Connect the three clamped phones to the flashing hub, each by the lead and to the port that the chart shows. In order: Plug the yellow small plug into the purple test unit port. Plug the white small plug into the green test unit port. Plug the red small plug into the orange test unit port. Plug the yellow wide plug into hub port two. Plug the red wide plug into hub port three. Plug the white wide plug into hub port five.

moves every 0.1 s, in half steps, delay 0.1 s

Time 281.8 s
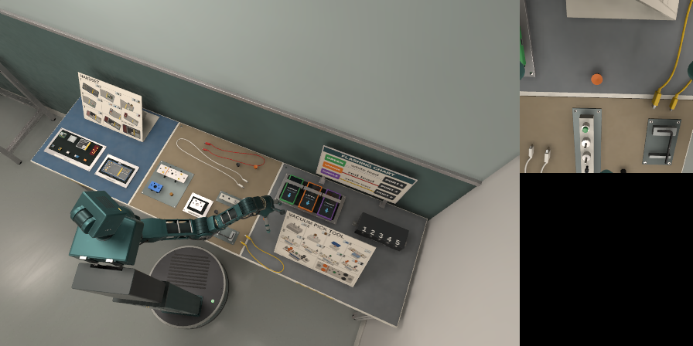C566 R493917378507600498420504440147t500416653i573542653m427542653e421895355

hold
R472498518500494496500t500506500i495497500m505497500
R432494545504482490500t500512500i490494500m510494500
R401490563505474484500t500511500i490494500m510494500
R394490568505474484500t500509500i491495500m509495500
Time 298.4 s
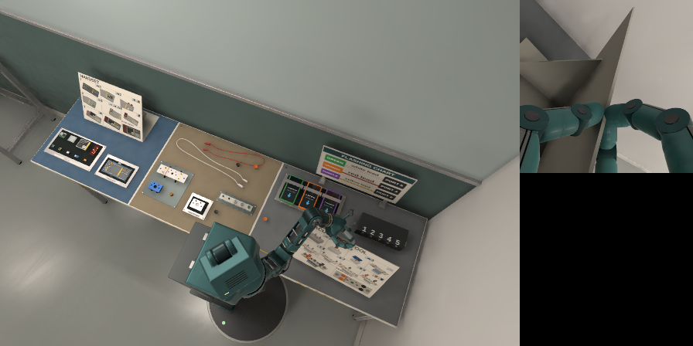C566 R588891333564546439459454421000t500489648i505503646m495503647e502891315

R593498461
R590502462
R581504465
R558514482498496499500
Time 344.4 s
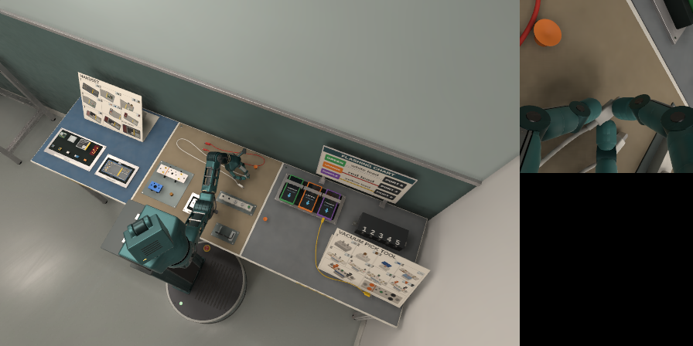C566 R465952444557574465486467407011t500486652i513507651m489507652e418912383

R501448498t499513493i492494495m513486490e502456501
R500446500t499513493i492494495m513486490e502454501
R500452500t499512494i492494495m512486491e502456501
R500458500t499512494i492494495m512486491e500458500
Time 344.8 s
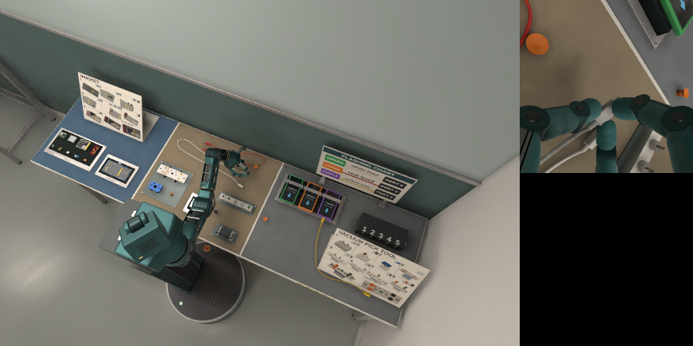C566 R465941444557574465486467407011t500486651i513507651m489507651e418902383

R500460500t499512494i492494495m512486490e500458500
R500458500t499513494i492495496m513485491e500458500
R500458500t499513494i493495496m513485490e500458500
R500458500t499513494i493495496m512485491e500458500
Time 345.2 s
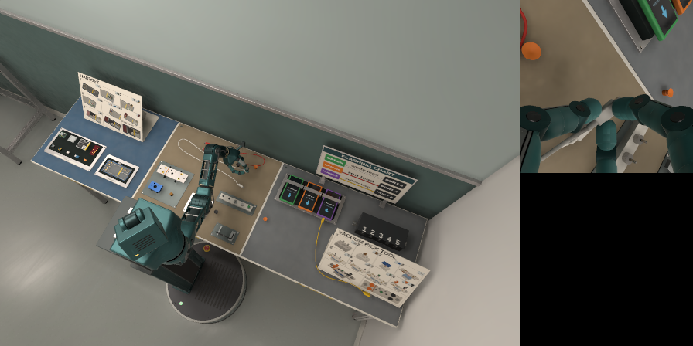C566 R465932444557574465486467407011t500486652i513507651m489506651e418893383

R500458500t499512494i493495496m512485490e500458500
R500460500t499512494i493495496m512485490e500458500
R500458500t499513493i493495496m513485490e500458500
R499462497t499513493i493495496m512485490e501460498
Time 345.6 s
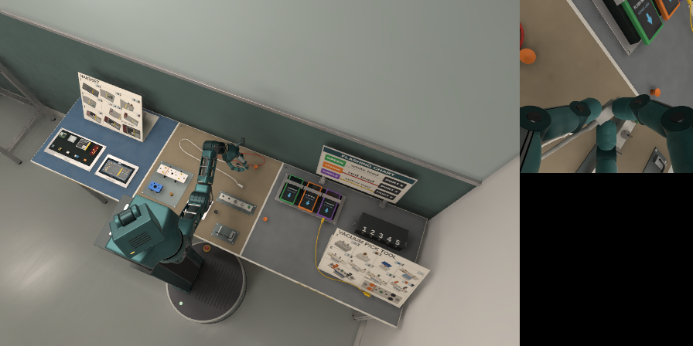C566 R465923444557574465486467407011t500486652i513507651m489507652e418884383

R499472497t499513494i494495496m512485491e499460497
R500486500t499512494i494495496m511485491
R500496500t499512494i494495496m512485491
Rt499513493i494495496m512485490
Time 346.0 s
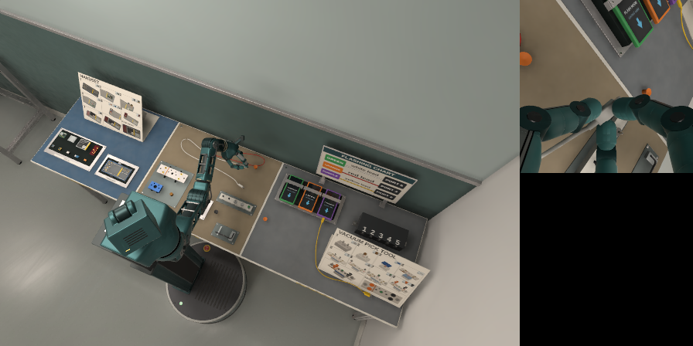C566 R465917444557574465486467407011t500486652i513507651m489507652e418876383

Rt499513493i494495496m512485490
Rt499513493i494495496m512485490
R501498498t499515492i493494496m514484489
R531500481500482500500t498521487i485490490m521480482
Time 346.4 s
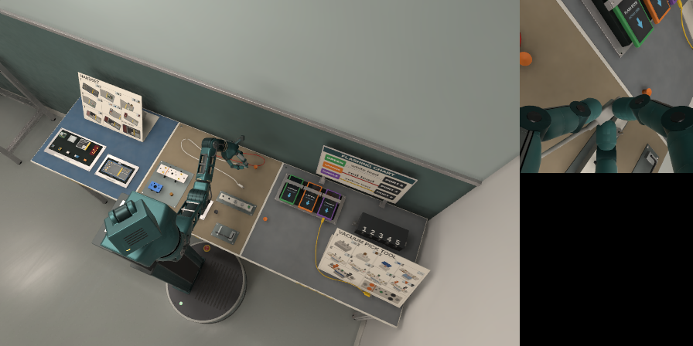C566 R465917444557574465486467407011t500486652i513507651m489507651e418877383

R572502453500458500500t498522487i484489489m522479481
R601502433501442498500t498522487i484489489m522479481
R609502427502438497500t498520489i484489490m522479481
R612502426500438496500t498520489i484489490m521479482
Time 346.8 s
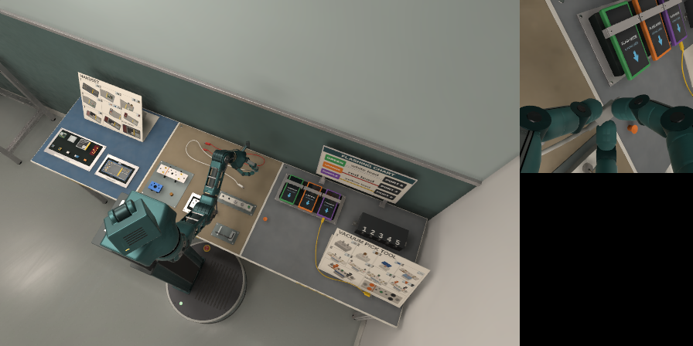C566 R481918435566574485516467407010t500487651i512507651m489506651e423887370

R612502431499436497500t498520488i485490489m522479481
R608508429499434497500t498520488i485490490m522479481
R603518423500432496500t498520488i485490490m522479481
R585536414500430496500t498520488i485490490m521479481
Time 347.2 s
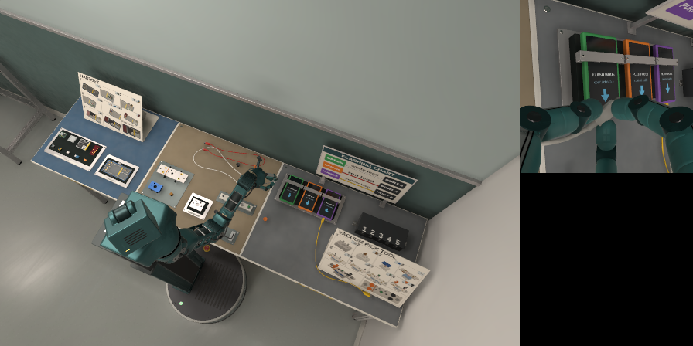C566 R504919420567573517556467424010t500487651i512507651m489506651e433895352

R564556408501430498500t498520488i486490490m521479482
R537576410501432498500t498520488i486490490m521479482
R515590415500434496500t498520488i486490490m520479482
R495598429500436496500t498520488i486490490m520479482
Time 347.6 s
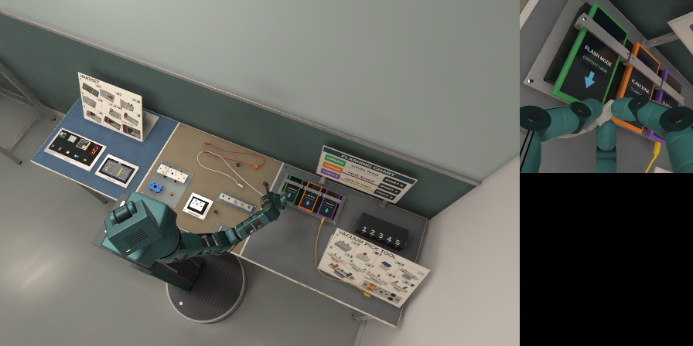C566 R516932401551571549585466460010t500487651i512507651m489506651e442896339

R484600443501440498500t498520488i486490490m520479482
R488578467501456498500t498520488i486491490m520479482
R499544494499476497500t498520489i487491491m520478483
R504516512498490499500t498520489i487491491m520478483
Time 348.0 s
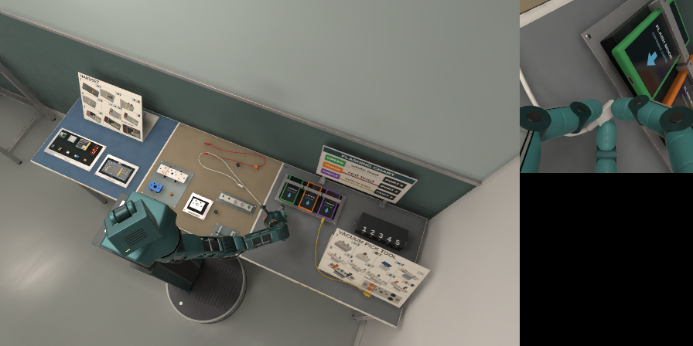C566 R513951392531569565593465493010t500487651i512507651m489506651e449894333

R503506514t498520488i487491491m520478482
R504502509t498520488i487491491m520478482
R503500507t498520488i487491491m520478482
R502500504t498520488i487491491m520478482
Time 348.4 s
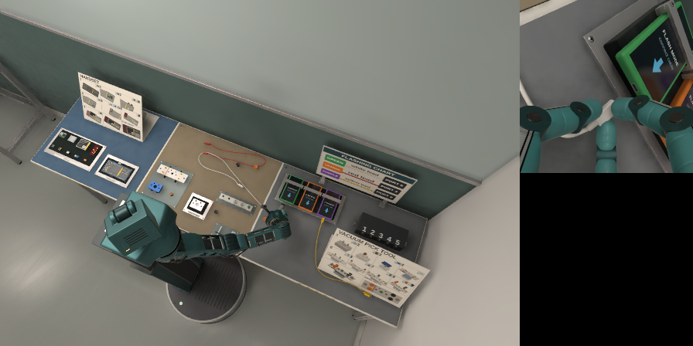C566 R514952394529569566593465496010t500487651i512507651m489506651e452891335

Rt498520488i487491491m520478482
Rt498520488i488491491m520478482
Rt498520488i488491491m520478482
Rt498520488i488491491m520478482
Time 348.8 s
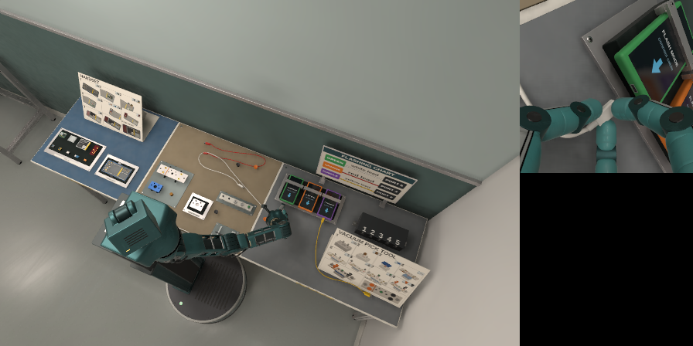C566 R514952394529570566593465496010t500487651i512507651m489506651e453891335

R496488500501500498500t498520488i487491491m520478482
R490470496507502497500t498520488i487491491m520478482
R484448495510502495500t498520488i487491491m520478482
R477430495516504493500t498520488i487491491m520478482
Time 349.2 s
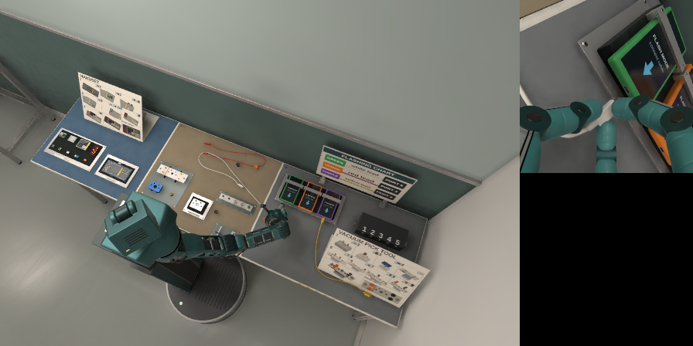C566 R513948394531567567593463494010t500487651i512507651m489506651e450892334

R472412504520504491500t498520488i487491491m520478482
R469398516521504489500t498520488i487491491m520478482
R470390529522504488500t498520488i487491491m520478482
R469390538524502489500t498520488i487491491m520478482
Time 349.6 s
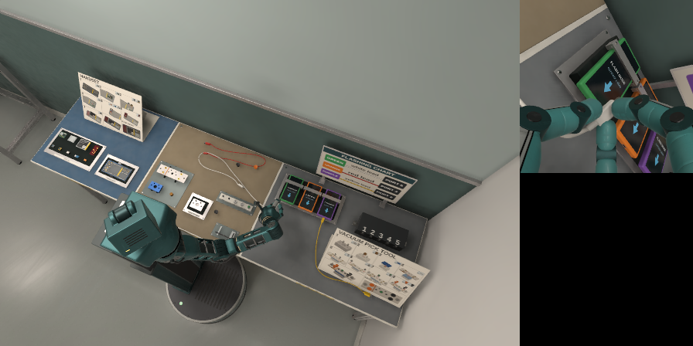C566 R507928396538556574590458486010t500487651i512507651m489506651e440898330

R468390544524502489500t498520488i487491491m520478482
R469392546522502490500t498520488i487491491m520478482
R469392549522500490500t498520488i487491491m520478482
R468394548521500489500t498520488i487491491m520478482
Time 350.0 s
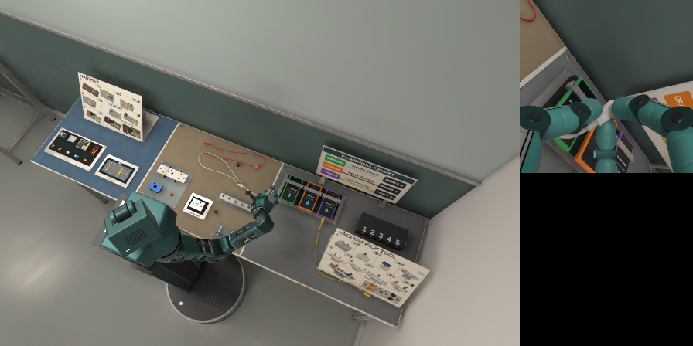C566 R500904405543540581586454477010t500487651i512507651m489506651e435900331

R464396550521498489500t498520488i487491491m520478482
R457398553520498491500t498520488i487491491m520478482
R452404555517496492500t498520488i487491491m520478482
R447408559516494493500t498520488i487491491m520478482
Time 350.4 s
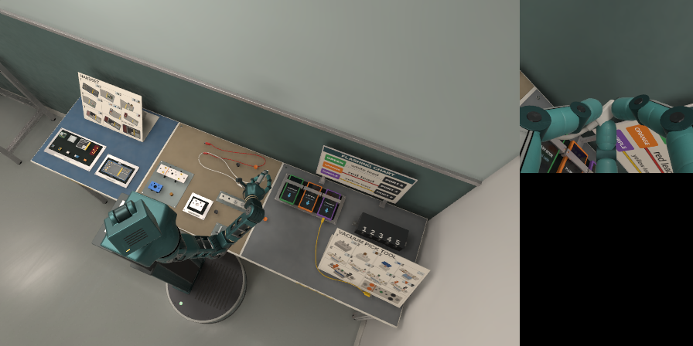C566 R492882416544526586583452471010t500487651i512507651m489506651e436899335

R441412560516492493500t498520488i487491491m520478482
R437416560513492494500t498520488i487491491m520478482
R434420560513490494500t498520488i487491491m520478482
R433422562513488494500t498520488i487491491m520478482
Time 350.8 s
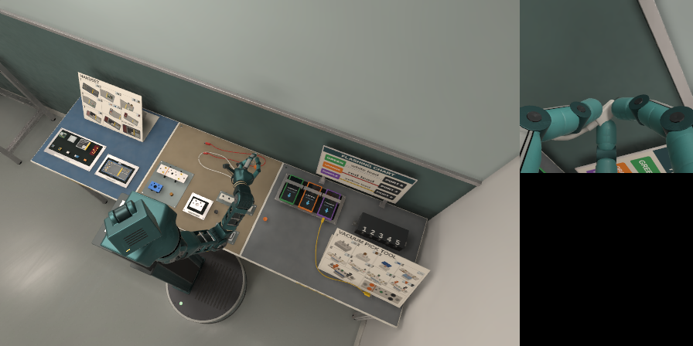C566 R479863429541515590582451471010t500487651i512507651m489506651e437897343

R433422562512490496500t498520488i487491491m520478482
R433420562512490496500t498520488i488491491m520478482
R432422564512490496500t498520488i488491491m520478482
R431424565512488496500t498520488i487491491m520478482
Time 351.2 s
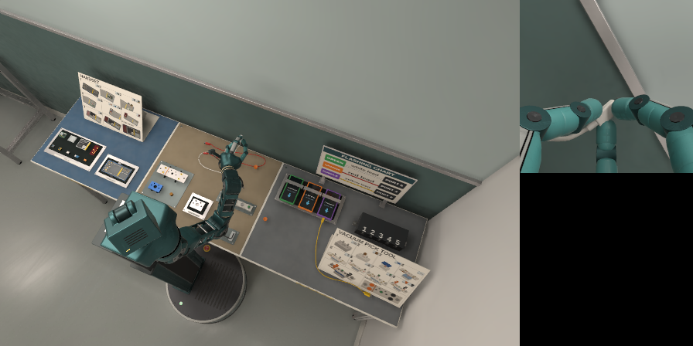C566 R465846443534505594583451473010t500487651i512507651m489506651e438891356

R431426565512488496500t498520489i487491492m520478483
R431426565512490496500t498520489i487491492m520478483
R430428567511490497500t498520488i487491491m520478482
R430428570511488497500t498520488i487491492m520478482
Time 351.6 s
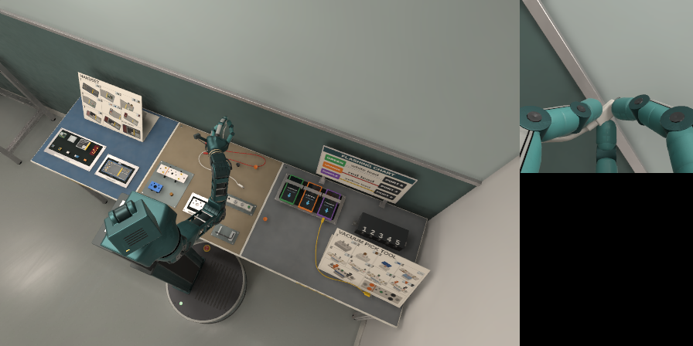C566 R450830457527496596583451475010t500487651i512507651m489506651e435883370

R432428568511488497500t498520488i487491492m520478482
R432426564512490496500t498520488i487491491m520478482
R429420553512490496500t498520488i488491491m520478482
R429412543511488497500t498520488i488491491m520478482
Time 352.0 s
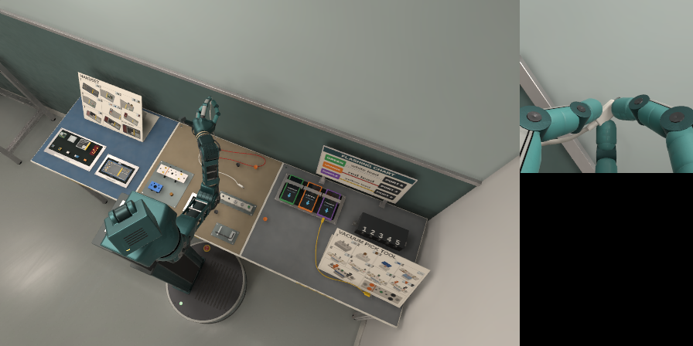C566 R435814472520488597584451477010t500487651i512507651m489506651e430873383

R432404526510488499500t498520488i488491491m520478482
R437398510510490499500t498520489i487491492m520478483
R441398492510492499500t498520489i487491492m520478483
R446398478508492498500t498520488i487491491m520478482
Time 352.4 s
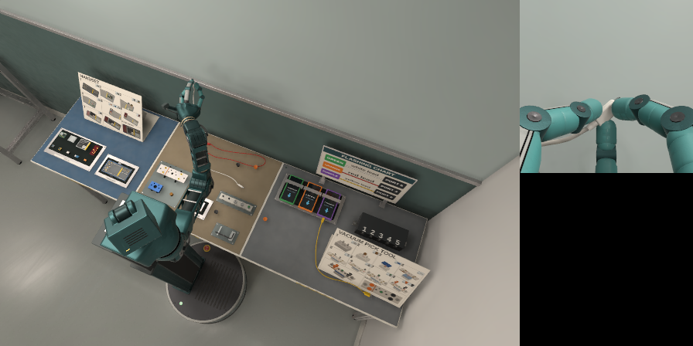C566 R420793477512481597585452480010t500487651i513507651m489506651e424859394

R453404473507492500500t498520488i487491492m520478482
R460416473506492499500t498520488i488491492m520478482
R467432477504494500500t498520488i488491491m520478482
R474446481504496500500t498520488i488491491m520478482
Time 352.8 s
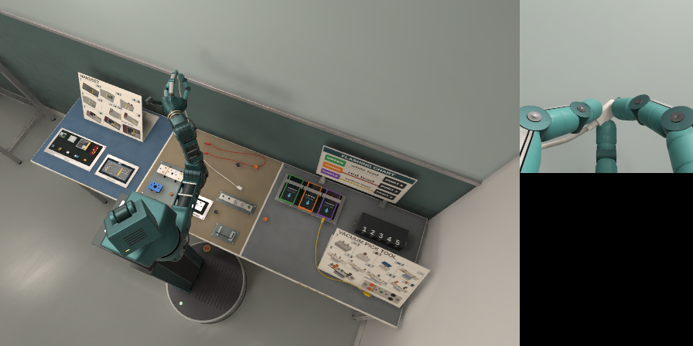C566 R410774471506476597586452482010t500487651i512507651m489506651e420845400

R481458486503496499500t498520489i487491492m520478483
R485468490t498520489i488491492m520478483
R492482495t498520489i488490492m520478483
Rt498520488i487490492m520478482
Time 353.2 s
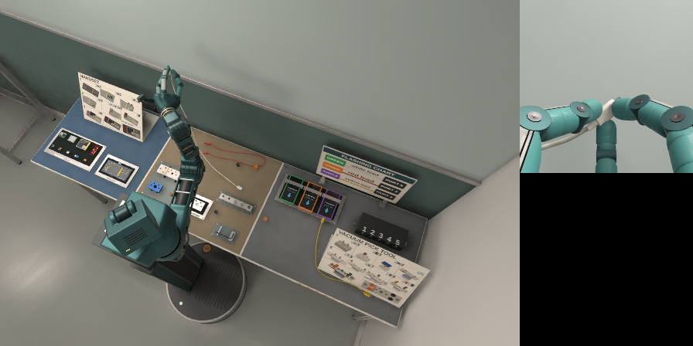C566 R406765469504475597586452483010t500487651i513507651m489506651e418838403

R501498498t498520488i488490492m520478482
Rt498520488i488490492m520478482
Rt498520488i488491491m520478482
Rt498520488i488490491m520478482
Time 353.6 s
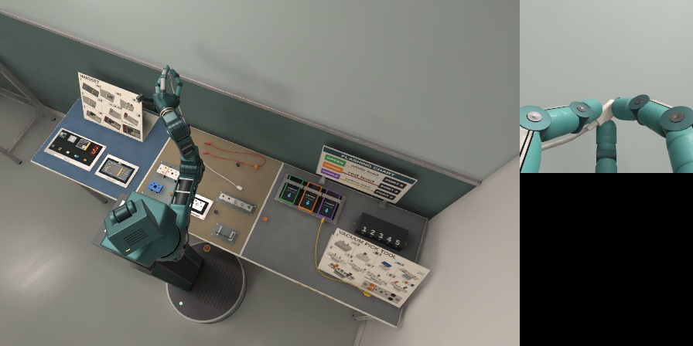C566 R406765469504475597586452483010t500487651i512507651m489506651e418837403

Rt498520488i488490491m520478482
Rt498520488i488490491m520478482
Rt498520488i488490491m520478482
Rt498520488i488490491m520478482
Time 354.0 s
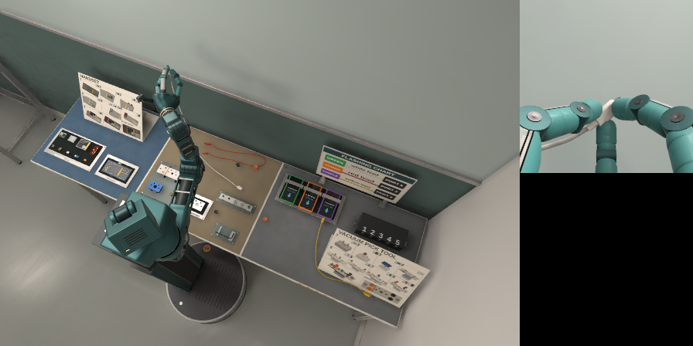C566 R406765468504475597586452483010t500487651i512507651m489506651e418837403

Rt498520488i488490491m520478482
R499488483503498499500t498520489i488490492m520478483
R498472458504494500500t498520489i488490492m520478483
R499454431506490501500t498520488i488490491m520478482
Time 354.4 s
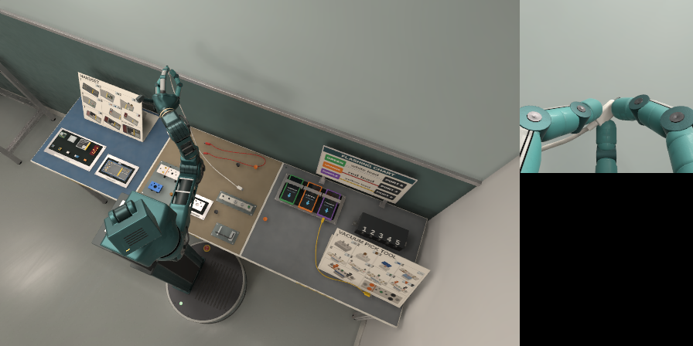C566 R406763466503473596586452484010t500487651i512507651m489506651e418837403

R498438409507486500500t498520488i488490491m520478482
R496432396509482501500t498520488i488490491m520478482
R493434394509482501500t498520488i488490491m520478482
R476472421503478499500t498520488i488490491m520478482
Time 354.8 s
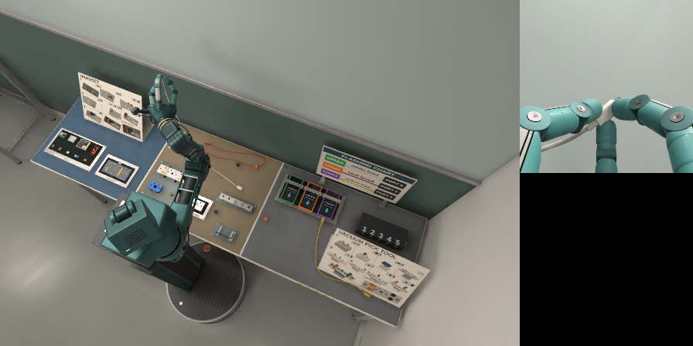C566 R405751447493468594588454491010t500487651i512507651m489506651e426827403

R454524460497472498500t498520488i488490491m520478482
R445568508492474497500t498520488i488490491m520478482
R448590545490482496500t498520489i488490492m520478483
R462604561488490497500t498520489i488490492m520478483
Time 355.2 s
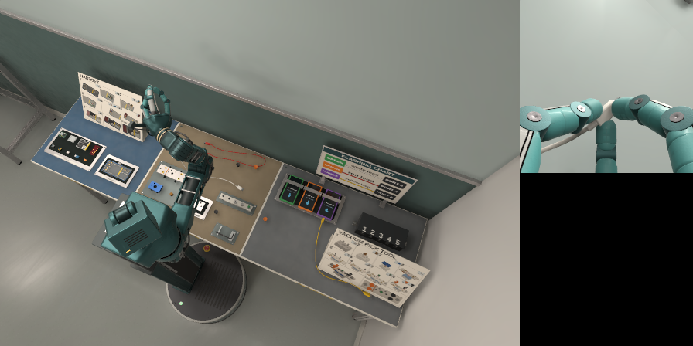C566 R396757441477471593588452507010t500487651i512507651m489506651e429828402

R478610557488496497500t498520488i488490491m520478482
R500612545487504499500t498520488i488490491m520478482
R520614532487510499500t498520488i488490491m520478482
R538614522487518499500t498520488i488490491m520478482
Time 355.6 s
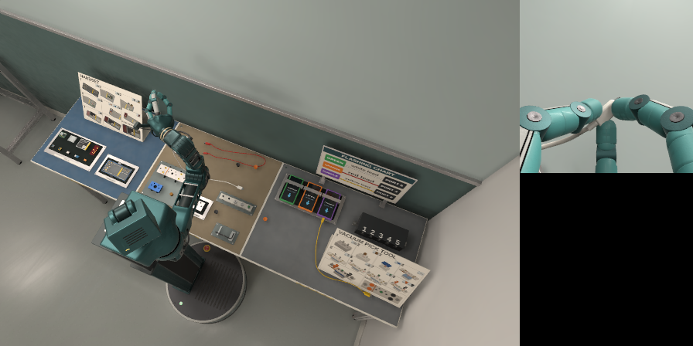C566 R393781452476480595587452512010t500487651i512507651m489506651e422848399

R554610515487524499500t498520488i488490491m520478482
R563606509488528500500t498520488i488490491m520478482
R566604504489528498500t498520488i488490491m520478482
R570602501489528498500t498520489i488490492m520478483
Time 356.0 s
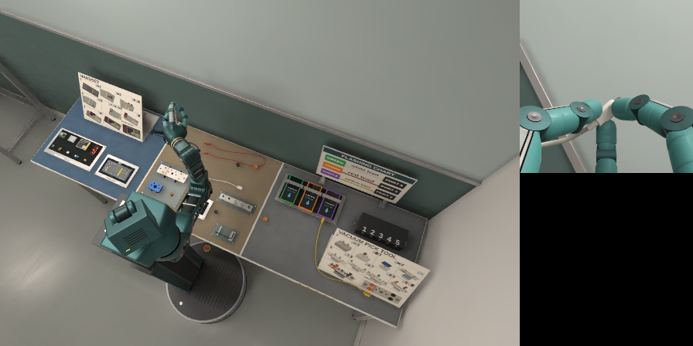C566 R405805455493488599588452500010t500487651i512507651m489506651e422866390

R575600497488528500500t498520488i488490491m520478482
R578596492488526500500t498520488i488490491m520478482
R580592489490524501500t498520488i488490491m520478482
R585588485489522503500t498520488i488490491m520478482
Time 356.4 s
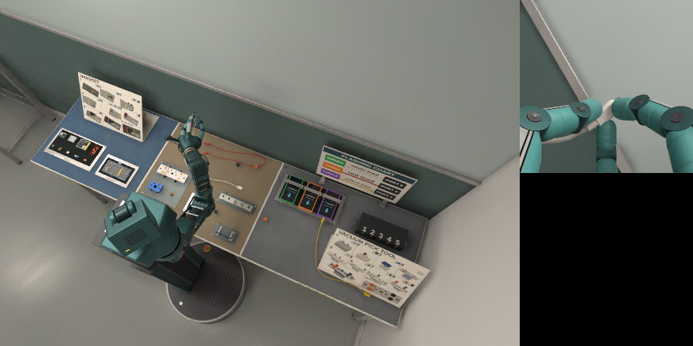C566 R421826455512496599586451488010t500487651i512507651m489506651e424881377

R589584478489518503500t498520489i488490492m520478483
R592578473489516503500t498520489i488490492m520478483
R593576468488514504500t498520488i488490491m520478482
R595572465488512504500t498520488i488490491m520478482
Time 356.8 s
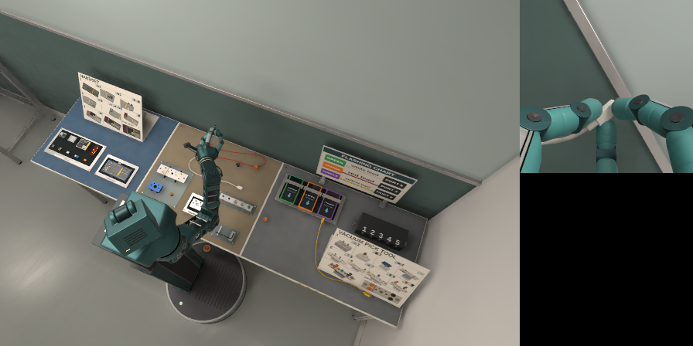C566 R441844450525504597585451480010t500487651i512507651m489506651e427891364

R597572466489512503500t498520488i488490491m520478482
R597572466491512504500t498520488i488490491m520478482
R595570465490512505500t498520488i488490491m520478482
R597572466488512504500t498520488i488490491m520478482
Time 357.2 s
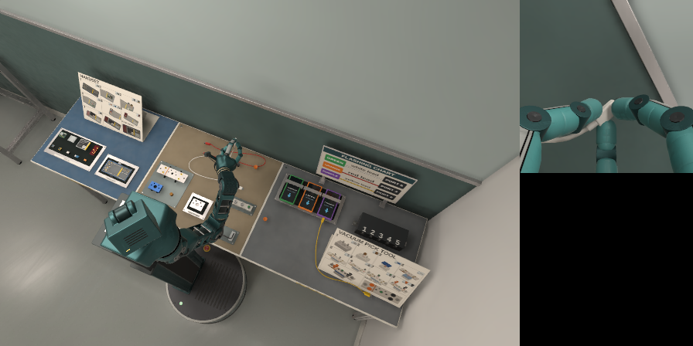C566 R462860442533512594585452477010t500487651i512507651m489506651e432895352

R597572466489512503500t498520488i488490491m520478482
R597572466489512503500t498520488i488490491m520478482
R595570465490512505500t498520488i488490491m520478482
R595572465490512505500t498520488i488490491m520478482
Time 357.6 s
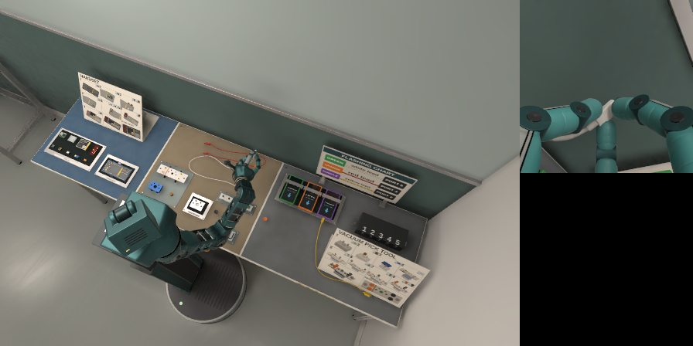C566 R483876435540521589584452474010t500487651i512507651m489506651e435897345

R593574464488512504500t498520488i488490491m520478482
R587578460488512504500t498520488i488490491m520478482
R580584456488512504500t498520488i488490491m520478482
R570590452487510506500t498520488i488490491m520478482
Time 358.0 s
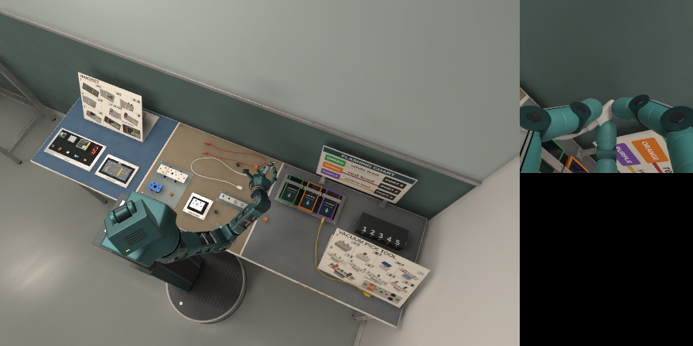C566 R502892426546529584583453471010t500487651i512507651m489506651e440896341

R561594448486510508500t498520488i488490491m520478482
R549598444486508508500t498520488i488490491m520478482
R540602440486508508500t498520488i488490491m520478482
R531604439485504509500t498520488i488490491m520478482
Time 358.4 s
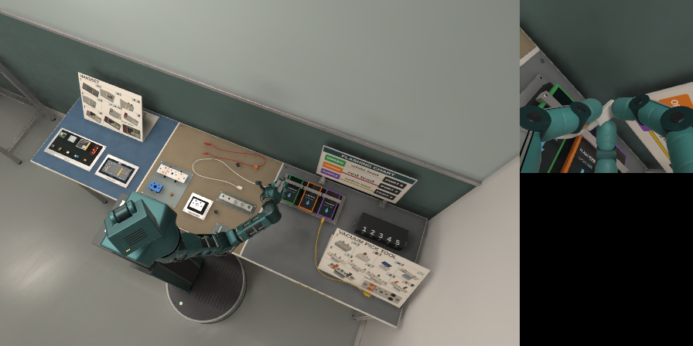C566 R515913415549539578584455470010t500487651i512507651m489506651e443896337

R522604438481502512500t498520488i488490491m520478482
R508604439478496512500t498520488i488490491m520478482
R493604439473488514500t498520488i488490491m520478482
R482596446472482515500t498520488i488490491m520478482
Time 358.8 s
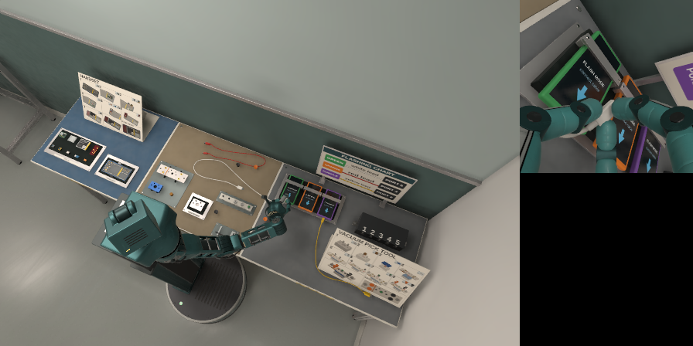C566 R518937402544553572588458477010t500487651i512507651m489506651e445895334

R475586454471480517500t498520488i488490491m520478482
R482560477478484512500t498520488i488490491m520478482
R497528505489492507500t498520488i488490491m520478482
R506508518t498520489i488490492m520478483
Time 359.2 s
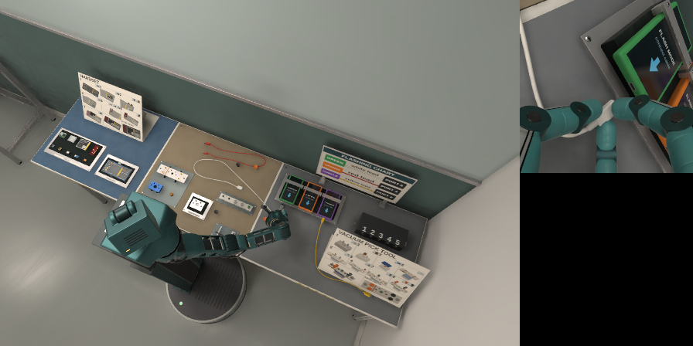C566 R514953394530569566593464496010t500487651i512507651m489506651e452892334

R505500515t498520489i488490492m519478483
R502500508t498520489i488490492m519478483
R504498505t498520488i488490491m520478482
Rt498520488i488490491m520478482
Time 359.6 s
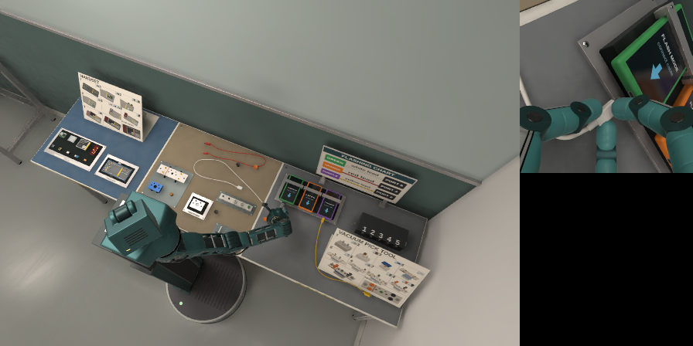C566 R515953397529570566594465496010t500487651i512507651m489506651e455889337

Rt498520488i488490491m520478482
Rt498520488i488490491m520478482
Rt498520488i488490491m520478482
Rt498520488i488490491m520478482
R502500501t498520489i488490492m520478483
R503498502498502499500t498520489i488490492m519478483
R504496505t498520488i488490491m520478482
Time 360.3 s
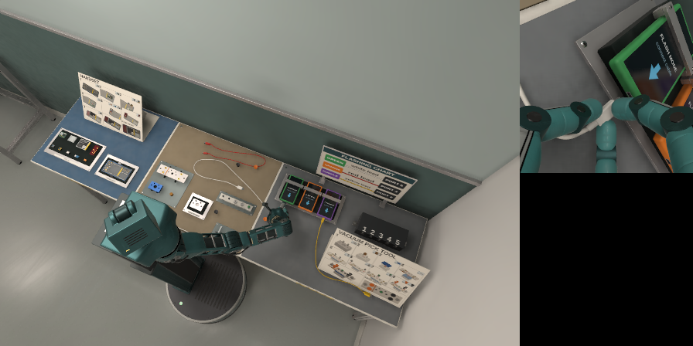C566 R515953397529570566594465496010t500487651i512507651m489506651e455889337

R504498505t498520488i488490491m520478482
Rt498520488i488490491m520478482
R503498502501500498500t498520488i488490491m520478482
Rt498520488i488490491m520478482
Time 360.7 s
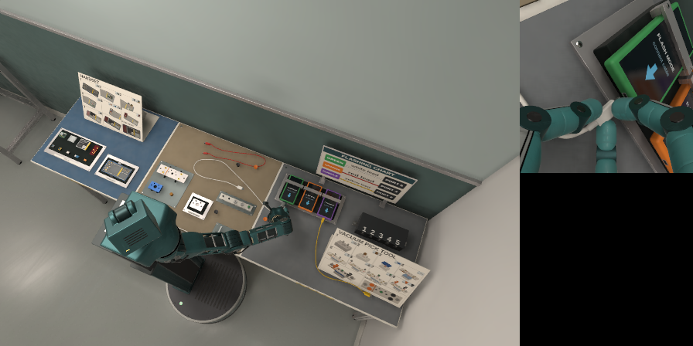C566 R516953398530570565593464496010t500487651i512507651m489506651e456888338

Rt498520488i488490491m520478482
Rt498520488i488490491m520478482
Rt498520488i488490491m520478482
Rt498520489i488490492m520478483
Rt498520489i488490492m520478483
R501500503t498520488i488490491m520478482
R502498504t498520488i488490491m520478482
R502498504t498520488i488490491m520478482
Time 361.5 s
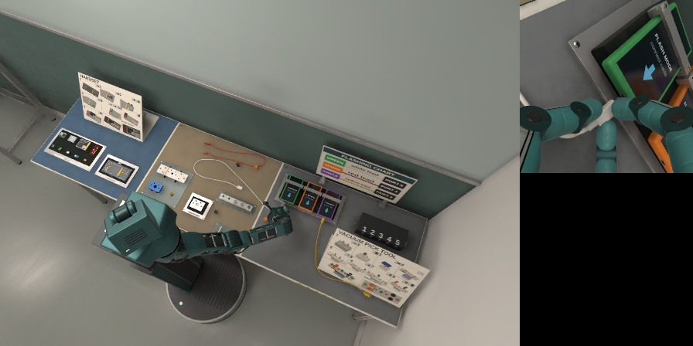C566 R516952398530570565593464495010t500487651i512507651m489506651e456888338

R502498504t498520488i488490491m520478482
R501498506t498520488i488490491m520478482
R501498506t498520488i488490491m520478482
R502500504t498520488i488490491m520478482
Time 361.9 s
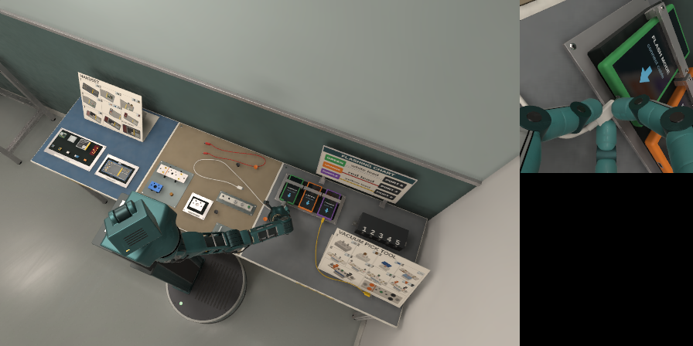C566 R517952399530569565593464495010t500487651i512507651m489506651e456887338

R502498504t498520488i488490491m520478482
R502496504t498520489i488490492m520478482
R503492507500500500500t498520489i488490492m520478482
R505490508t498520488i488490491m520478482
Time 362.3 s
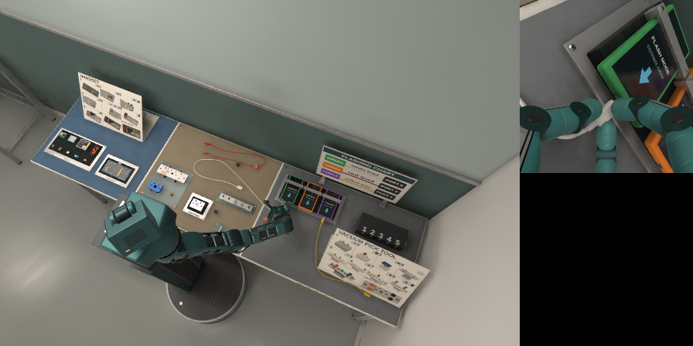C566 R517952399530570565593464496010t500487651i512507651m489506651e457887339

R505490508t498520488i489490492m520478482
Rt498520489i489490492m519478483
Rt498520488i489490492m519478483
Rt498520489i489490492m519478483
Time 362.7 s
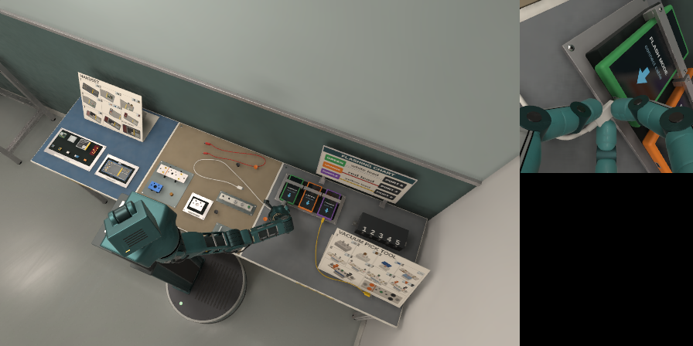C566 R517951399530570565593465496010t500487651i512507651m489506651e457887339

Rt498520489i489490492m519478483
R502498504t498520489i489490492m520478483
R498500499t498520489i489490492m520478483
R496502495t498520489i489490492m520478483
R495506490t498520488i488490491m520478482
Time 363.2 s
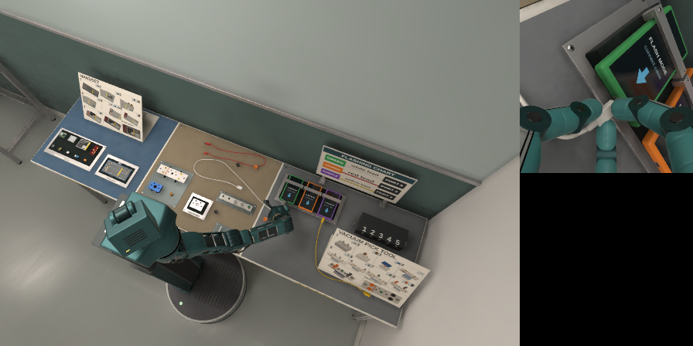C566 R517951399530570565593464496010t500487651i512507651m489506651e456887338

R496506491t498520488i488490491m520478482
Rt498520488i488490491m520478482
Rt498520488i488490491m520478482
Rt498520488i488490491m519478482
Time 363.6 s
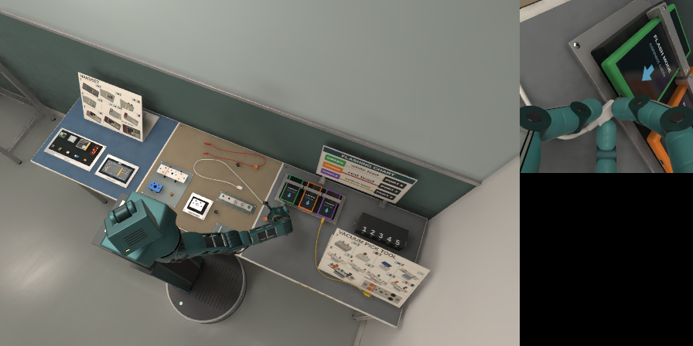C566 R516952398530570565593464496010t500487651i512507651m489506651e455888337

Rt498520489i488490492m519478483
R502502501t498520489i488490492m519478483
R505504503t498520488i488490491m519478483
R505504503t498520488i488490491m520478482
